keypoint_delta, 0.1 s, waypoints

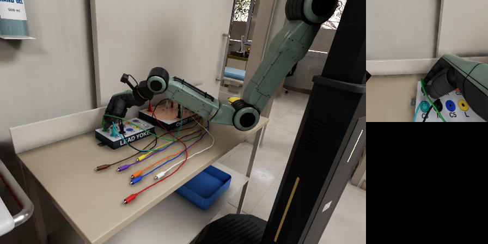R -255 357 757, -46 82 -34, -53 5 84, 0, tips 19 43 148, 22 68 150, 8 54 76, -14 52 67. Base. Camera 424, 4 40 92, 100 -9 0

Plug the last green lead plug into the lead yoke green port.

R500503500503501496499502504t502517495i502484493m500500501r500498500 B501500500
